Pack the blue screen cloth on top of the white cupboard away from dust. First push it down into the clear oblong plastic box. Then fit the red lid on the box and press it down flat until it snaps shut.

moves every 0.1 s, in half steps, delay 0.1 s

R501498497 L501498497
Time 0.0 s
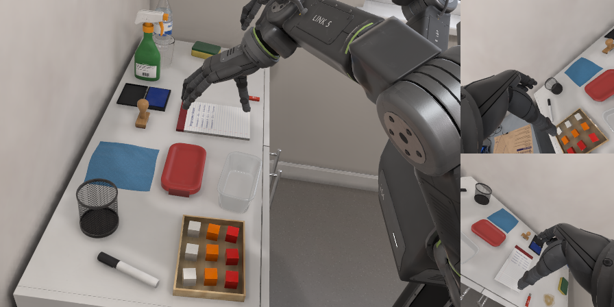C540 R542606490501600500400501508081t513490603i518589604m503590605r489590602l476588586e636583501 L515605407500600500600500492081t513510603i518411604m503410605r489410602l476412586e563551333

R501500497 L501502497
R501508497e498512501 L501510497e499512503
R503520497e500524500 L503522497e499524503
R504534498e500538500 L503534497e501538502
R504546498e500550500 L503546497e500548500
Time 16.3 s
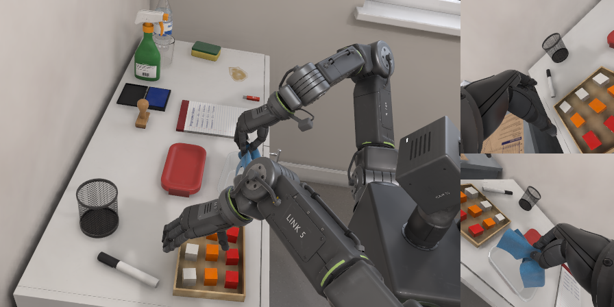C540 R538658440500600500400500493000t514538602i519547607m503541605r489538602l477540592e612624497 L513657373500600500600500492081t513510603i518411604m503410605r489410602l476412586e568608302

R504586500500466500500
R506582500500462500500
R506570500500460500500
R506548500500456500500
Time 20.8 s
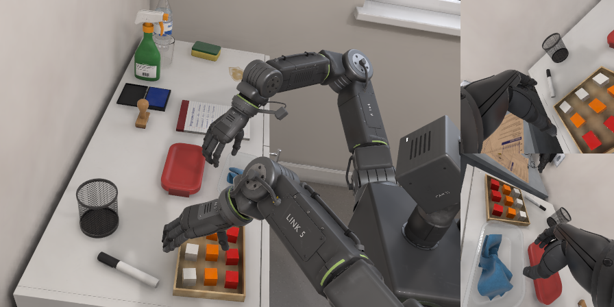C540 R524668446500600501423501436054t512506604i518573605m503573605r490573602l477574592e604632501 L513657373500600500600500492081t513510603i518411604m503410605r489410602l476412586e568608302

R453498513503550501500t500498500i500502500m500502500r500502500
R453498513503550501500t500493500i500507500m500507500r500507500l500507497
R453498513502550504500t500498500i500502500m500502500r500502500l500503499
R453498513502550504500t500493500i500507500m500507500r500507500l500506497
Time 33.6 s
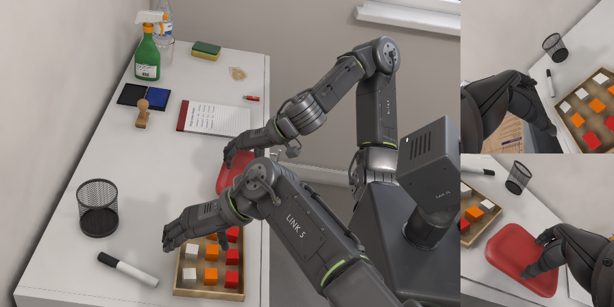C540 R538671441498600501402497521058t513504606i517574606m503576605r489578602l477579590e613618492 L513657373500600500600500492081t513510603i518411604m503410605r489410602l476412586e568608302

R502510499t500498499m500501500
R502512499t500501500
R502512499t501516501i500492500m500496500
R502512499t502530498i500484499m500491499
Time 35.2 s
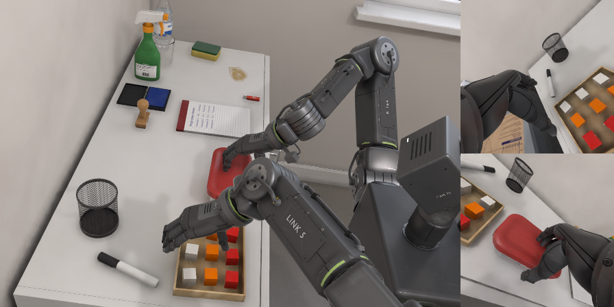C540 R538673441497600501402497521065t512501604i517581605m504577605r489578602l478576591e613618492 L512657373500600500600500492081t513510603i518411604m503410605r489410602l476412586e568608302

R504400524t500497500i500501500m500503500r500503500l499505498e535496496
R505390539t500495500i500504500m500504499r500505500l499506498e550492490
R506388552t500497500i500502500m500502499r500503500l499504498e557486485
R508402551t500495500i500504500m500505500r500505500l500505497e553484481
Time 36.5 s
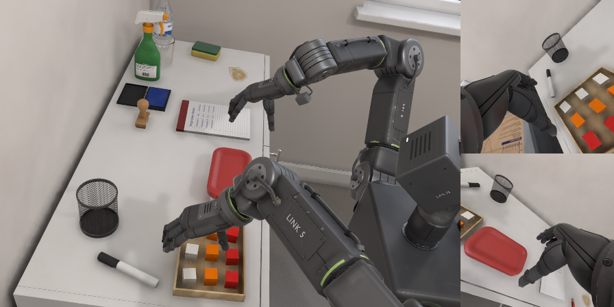C540 R539646453498600500402498521080t512493604i517585605m504586605r489586602l477585587e626615489 L513657373500600500600500492081t513510603i518411604m503410605r489410602l476412586e568608302

R477560466500490500500t500505500i500496500m500495500
R472574457500488500500i500496500r500495500
R470582454500486500500t500499499i500498499m500495500l500497501
R470582454500486500500t500502500i500497500m500496500r500497500l500497501
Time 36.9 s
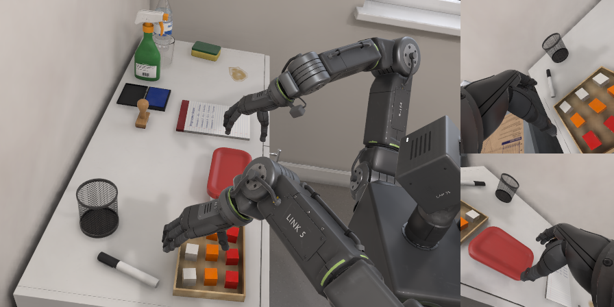C540 R535655448498600501401498517069t513499605i517581606m504581605r489580602l477581589e620613488 L513657373500600500600500492081t513510603i518411604m503410605r489410602l476412586e568608302

R478576462498488501500t500506501m500498500l500498501
R485566474t501519500i500492501m500496500e459506506
R494558485498494501500t500499500i501500500m500499500e464520519
R497550493t500509500i500494500m500496500e472522520
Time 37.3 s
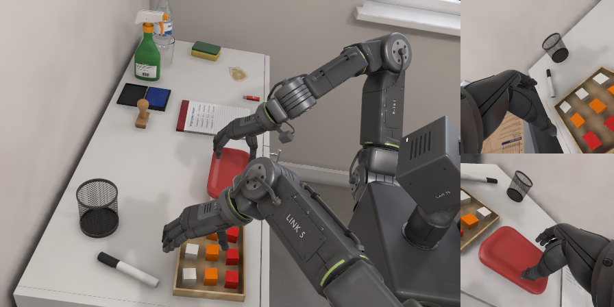C540 R532667442498600501401498511054t513509606i517575606m504577605r489578602l477579590e614613487 L513657373500600500600500492081t513510603i518411604m503410605r489410602l476412586e568608302

R500538496t500491499i500503499m500501500e479514513
R501526497501500502500m500501500e488508507
R502516499e493502503
R502516499t500494499
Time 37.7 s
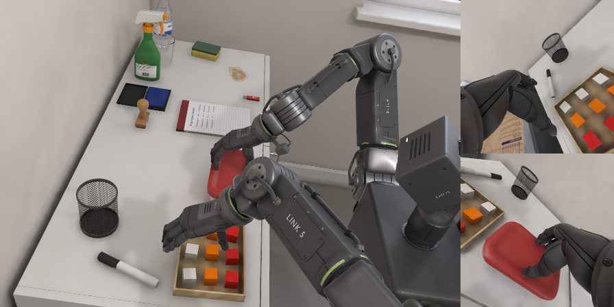C540 R531672442498600500400498510058t512506605i518577605m503576605r489578602l477579590e611615489 L513657373500600500600500492081t513510603i518411604m503410605r489410602l476412586e568608302

R503518501t500493499
R503520501
Rt501492500m500502500
Rt501491500
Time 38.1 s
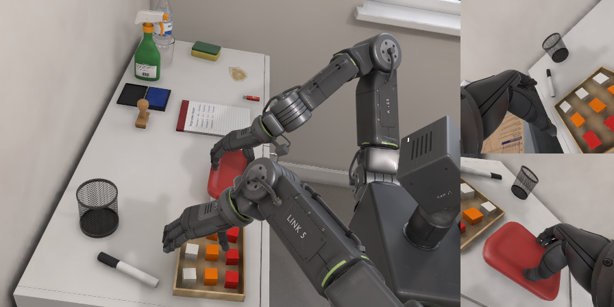C540 R531673441498600500400498510058t512506604i518577605m503576605r489578602l477579590e611615489 L513657373500600500600500492081t513510603i518411604m503410605r489410602l476412586e568608302

Rt502490500m500503500
hold
Rt502489500
Rt503488500m500504501
R503506501t503487500
R503486501t503486499m500505501
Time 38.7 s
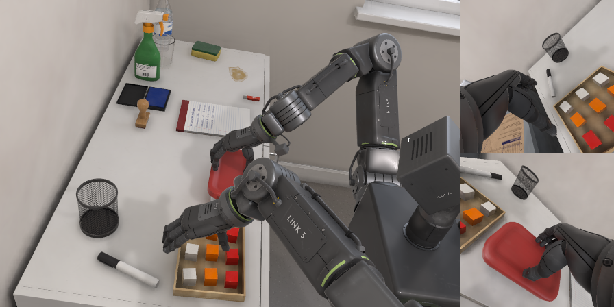C540 R531672441499600500400499510058t512505605i518577605m503575605r489578602l477579590e611615489 L513657373500600500600500492081t513510603i518411604m503410605r489410602l476412586e568608302

R503456507t503483497i500503500m500508500r500502500l500502499
R505418517m500507500
R507392532t499498499i500506500m500506499r500506500l500505498
R507386545t498504501i500504500m500502500
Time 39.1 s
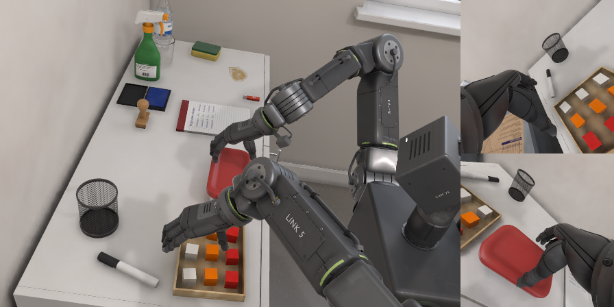C540 R531663444498600500401498510080t515490603i518580605m503583605r489580602l477580590e614615490 L513657373500600500600500492081t513510603i518411604m503410605r489410602l476412586e568608302

R507394553t498503501i500505500m500503500r500506500l499506497
R507408549t499502501m500501500
R507432538m500501500
R505460522
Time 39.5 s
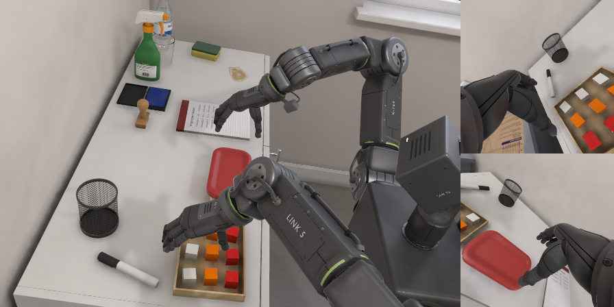C540 R532648452498600500400498510080t513493604i518586605m503585605r489586602l477584588e618617492 L513657373500600500600500492081t513510603i518411604m503410605r489410602l476412586e568608302

hold
hold
hold
hold
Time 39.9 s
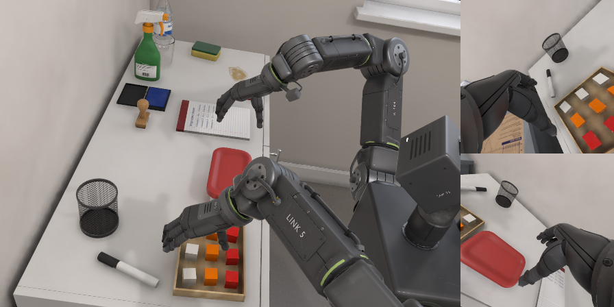C540 R532646453498600500400498510080t513493604i518586605m503586605r489586602l477584588e619617492 L512657373500600500600500492081t513510603i518411604m503410605r489410602l476412586e568608302

hold
hold
hold
hold
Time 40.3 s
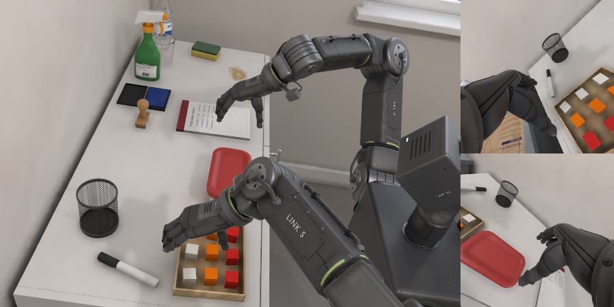C540 R532646453498600500400498510080t513493604i518586605m503586605r489586602l477584588e619617492 L513657373500600500600500492081t513510603i518411604m503410605r489410602l476412586e568608302

hold
hold
hold
hold
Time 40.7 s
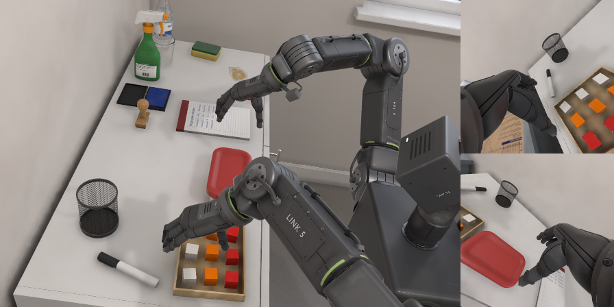C540 R532646453498600500400498510080t513493604i518586605m503586605r489586602l477584588e619617492 L513657373500600500600500492081t513510603i518411604m503410605r489410602l476412586e568608302

done
